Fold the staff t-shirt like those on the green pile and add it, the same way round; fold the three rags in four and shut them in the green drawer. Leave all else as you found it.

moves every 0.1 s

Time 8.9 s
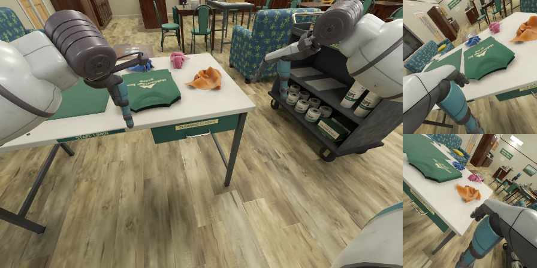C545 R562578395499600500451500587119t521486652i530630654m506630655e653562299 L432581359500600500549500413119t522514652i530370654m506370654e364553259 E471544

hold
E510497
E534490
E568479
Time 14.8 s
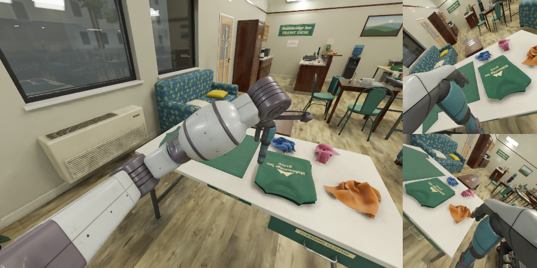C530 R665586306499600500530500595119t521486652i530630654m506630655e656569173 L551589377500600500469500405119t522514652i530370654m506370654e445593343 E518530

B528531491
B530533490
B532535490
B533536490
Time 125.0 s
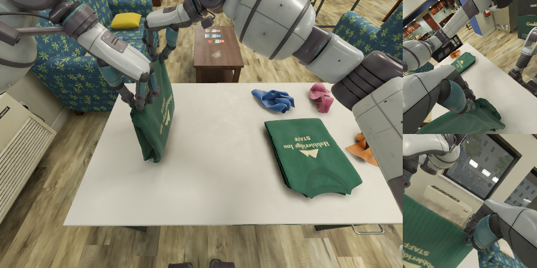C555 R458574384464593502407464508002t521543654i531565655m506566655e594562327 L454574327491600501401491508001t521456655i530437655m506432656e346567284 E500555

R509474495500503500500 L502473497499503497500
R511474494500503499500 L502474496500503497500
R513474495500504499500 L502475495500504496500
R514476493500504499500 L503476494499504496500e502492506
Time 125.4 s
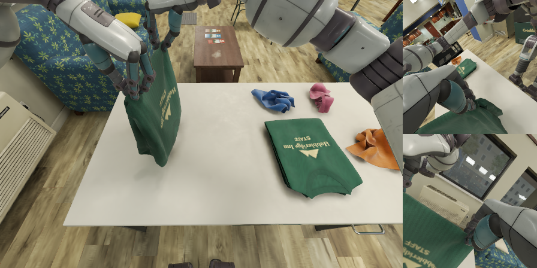C555 R462563382465594504407465513002t521543654i531565655m506566655e600554326 L456563325497600501401497513001t521456655i530437655m506432656e347564287 E500555

R516478492500505499500 L504479494499505497500e504492508
R519481491500506499500 L505481494499507498500
R521483490500508500500 L507483494500508499500
R523486489500509500500e526486486 L509486495500509499500
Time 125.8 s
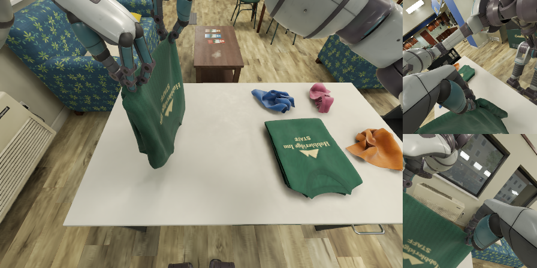C555 R471555378467594508409466523002t521543654i531565655m506566655e608548322 L458555322500600501403500524001t521456655i530437655m506432656e350561291 E500555

R524487489500508500500e527486484 L510487494500509500500
R525488489500508500500 L510489494499508500500
R525491489499508500500 L511491494499507500500
R525492489500507500500 L511492495500507500500
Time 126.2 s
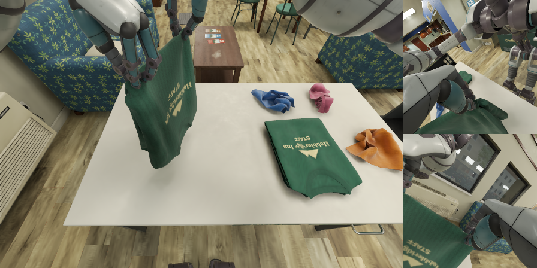C555 R481551374468594511412466534002t521543654i531565655m506567655e620544315 L463551320500600500406500535001t521456655i530437655m506432656e355560298 E500555

R525492489500507500500 L512493495500507501500
R525494489500507499500 L512494495500507501500
R526496489500506499500e522492481 L512495495500507500500
R526496489500506500500e523493479 L512496495500507500500
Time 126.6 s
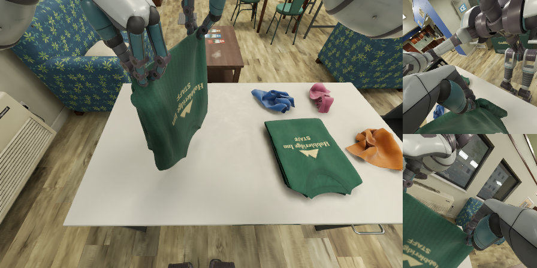C555 R493548369470594515416466542002t520543654i531565655m506567655e630541307 L468548318500600500410500544001t521456655i530437655m506432656e361559304 E500555

R523497490500505500500 L511498495499506500500
R520497491500504500500 L510498496500505500500
R515500494499503499500 L507499498500503500500
R510500496499503499500 L505500498500502500500
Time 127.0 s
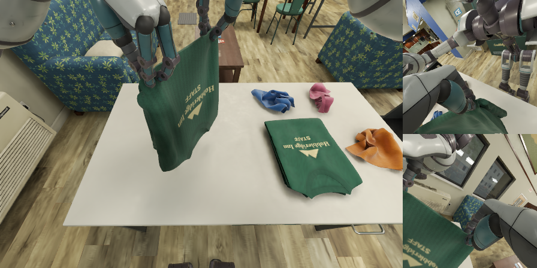C555 R500547366471594517418466547002t520543654i531565655m506567655e637540300 L471547317499600500413500550001t521456655i530437655m506432656e366559309 E500555

R505500498
R501500499500500500500
hold
hold
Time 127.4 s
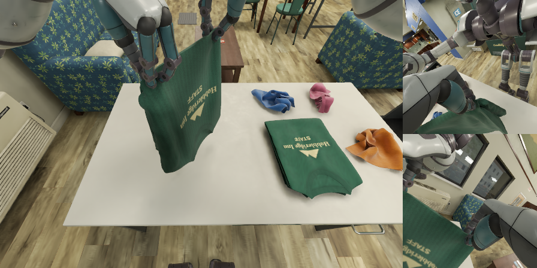C555 R501547365471594517419466548002t520543654i531565655m506567655e638540299 L472548316500600500414500551001t521456655i530437655m506432656e366559309 E500555

hold
hold
hold
hold
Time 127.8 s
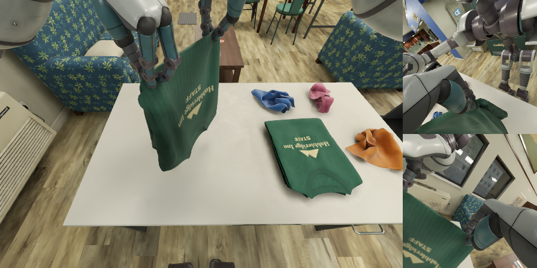C555 R501547365471594517419467548002t520543654i531565655m506567655e638540299 L472548316500600500414500551001t521456655i530437655m506432656e366559309 E500555

hold
hold
hold
hold
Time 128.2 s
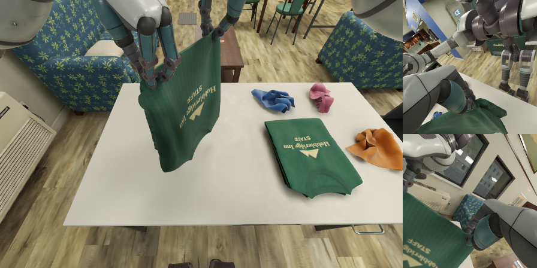C555 R501547365471594517419467548002t520543654i531565655m506567655e638540299 L472548316500600500414500551001t521456655i530437655m506432656e366559309 E500555

hold
hold
hold
hold
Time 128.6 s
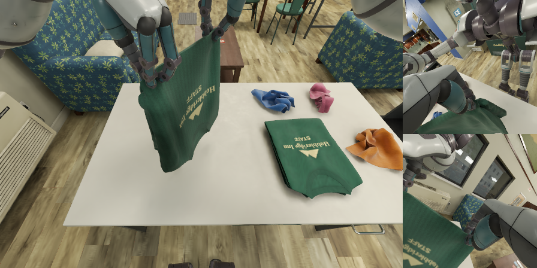C555 R501547365471594517419467548002t520543654i531565655m506567655e638540299 L472548316500600500414500551001t521456655i530437655m506432656e366559309 E500555

hold
hold
hold
hold
